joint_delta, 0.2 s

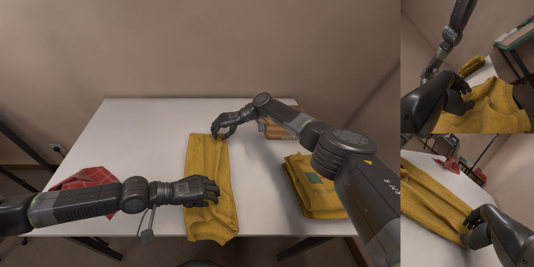R joints 78 18 -89 36 138 -66 -90, 611 -85 810, 1 25 -97, 3 97 25, 17, tips 15 31 124, 21 64 126, 4 62 125, -13 66 123, -29 68 110. L joints 53 47 -87 121 68 -11 -16, 323 -28 826, 10 -55 -83, -16 81 -56, 20, tips 15 -31 125, 21 -65 126, 4 -68 125, -13 -71 123, -29 -68 110. Torso joints 259. Base. Head 0 42. Camera 111 1 1349, 69 0 -72, 0 -100 0

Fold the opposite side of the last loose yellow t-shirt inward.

R500501502502501500500519t500490500i499507499m500509500r501505499l500504499 L494502513506484480514519t500511499i500491499m500494500r501498498l501495499 B500500500 E499500
